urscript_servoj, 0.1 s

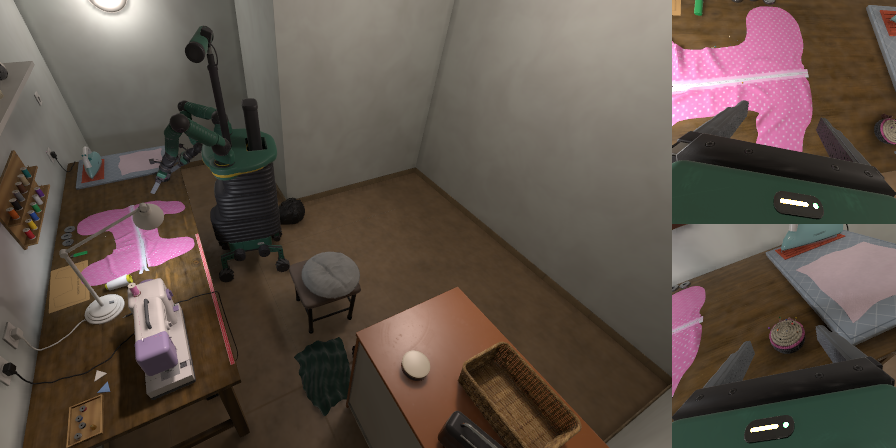R joints 46 83 36 144 -6 -87 131, 461 -184 877, 84 -4 -54, -5 -100 0, 100. L joints 48 39 53 139 42 -31 117, 497 175 971, 58 -6 -81, -10 -99 0, 110. Torso joints 707. Base. Camera -81 2087 2211, -23 -71 -67, -96 27 4
servoj([0.7992, 1.4402, 0.6291, 2.5090, -0.1037, -1.5145, 2.2828]) # right
rq_move(23) # right
servoj([0.8307, 0.6845, 0.9275, 2.4286, 0.7370, -0.5331, 2.0507]) # left
rq_move(0) # left
set_torso([0.707])
set_base([0.000, 0.000, 0.0000])

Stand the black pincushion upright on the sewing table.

servoj([0.7854, 1.4752, 0.6067, 2.4962, -0.1273, -1.5510, 2.2841]) # right
